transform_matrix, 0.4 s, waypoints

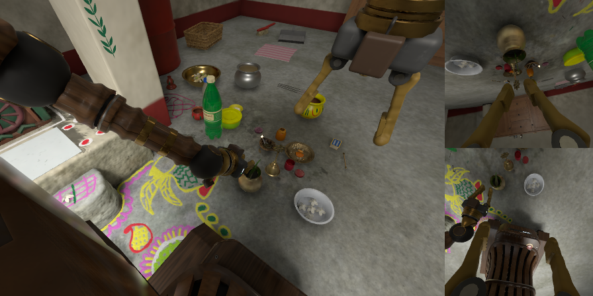R 427 50 369, 0 0 -100, 0 -100 0, 100. L 468 218 94, 73 -6 -68, 8 100 0, 20. Camera 144 49 549, 53 42 -74, 61 -79 -1
right matrix: 1.000 0.000 -0.003 0.427 0.000 -1.000 0.000 0.050 -0.003 0.000 -1.000 0.369; gripper: 0.100
left matrix: -0.680 0.084 0.728 0.468 0.058 0.996 -0.060 0.218 -0.731 0.001 -0.683 0.094; gripper: 0.020

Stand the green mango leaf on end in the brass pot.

done
